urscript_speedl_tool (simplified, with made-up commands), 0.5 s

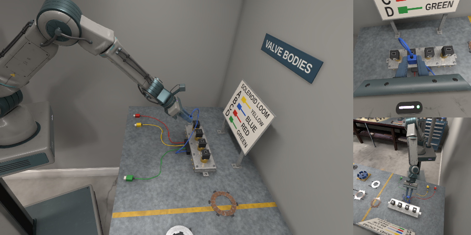R 97 512 702, 72 68 11, 13 3 -99, 21. Base. Camera 684, 5 59 81, 100 -8 0

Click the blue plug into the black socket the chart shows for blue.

speedl(in_tool([0.006, -0.008, 0.118, -0.03, 0.26, -0.04]), a=5)
rq_move(255)
set_base([0.000, 0.000, 0.000])
